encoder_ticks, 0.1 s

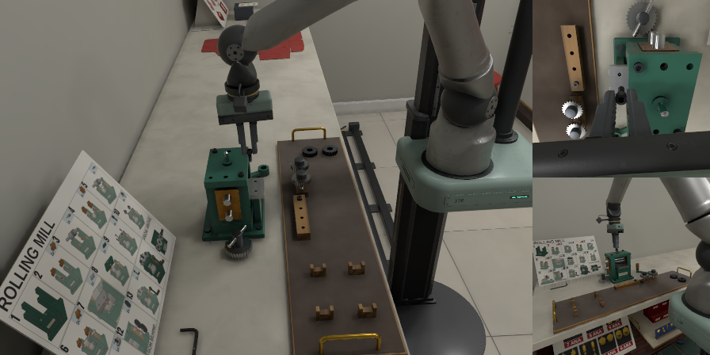R joints 49 27 -41 98 19 62 -100, 128 -499 228, 0 1 -100, 8 -100 -1, 12. Torso joints 513. Base. Camera 973 -439 718, -83 -3 -56, 1 100 -7
2606,2356,1585,3166,2269,2758,905,12,513,0,0,2048

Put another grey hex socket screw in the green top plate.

2673,2409,1643,3056,2272,2798,678,0,513,0,0,2048
